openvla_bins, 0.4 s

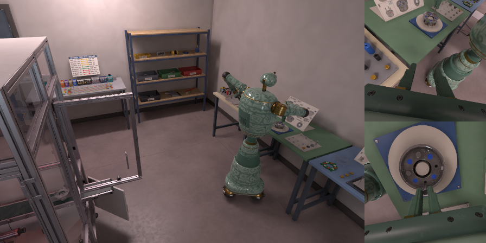R 1168 -8 2531, 0 87 49, 94 -16 29, 12. L 760 -262 2760, 61 79 -8, -59 39 -71, 40. Base. Camera 2198, 0 -87 -49

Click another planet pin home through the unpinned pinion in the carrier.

128 141 134 128 128 128 1 128 128 128 128 128 128 93 128 128 128
